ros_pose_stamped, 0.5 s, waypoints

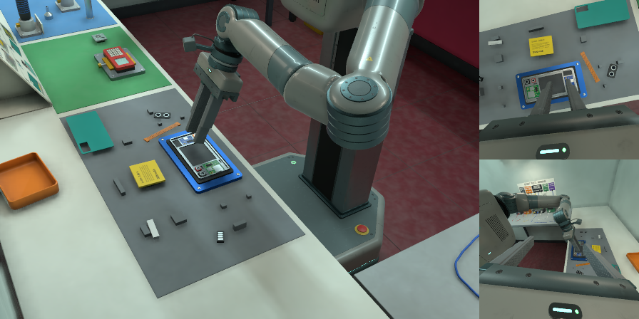R 468 -101 341, -21 91 -37, 96 11 -27, 128. L 517 172 54, 37 -2 -93, -7 -100 0, 34. Base. Camera 934 1023 754, -41 -66 -63, -86 51 4
right_pose: {position: {x: 0.4684, y: -0.1008, z: 0.3413}, orientation: {x: -0.604, y: -0.564, z: -0.282, w: 0.487}}
right_gripper: {position: 0.1280}
left_pose: {position: {x: 0.5173, y: 0.1716, z: 0.0537}, orientation: {x: 0.982, y: -0.035, z: 0.187, w: 0.005}}
left_gripper: {position: 0.0340}
base: {forward: 0.0000, left: 0.0000, turn_left: 0.000}

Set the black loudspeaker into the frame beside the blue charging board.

right_pose: {position: {x: 0.4682, y: -0.0997, z: 0.3415}, orientation: {x: -0.604, y: -0.565, z: -0.282, w: 0.487}}
left_pose: {position: {x: 0.5795, y: 0.3637, z: 0.0584}, orientation: {x: 0.966, y: -0.186, z: 0.176, w: 0.036}}
